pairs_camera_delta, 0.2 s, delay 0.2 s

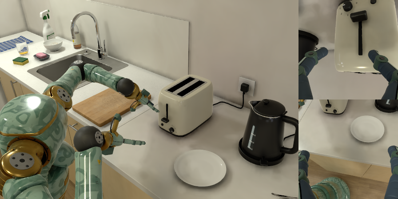R -60 108 840, 46 8 88, 85 23 -47, 83, tips 0 -50 96, 0 49 97. L 23 33 1243, 65 47 59, -39 -46 80, 44, tips 0 28 96, 0 -27 97. Camera 849, -5 -85 -52

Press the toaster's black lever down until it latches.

done
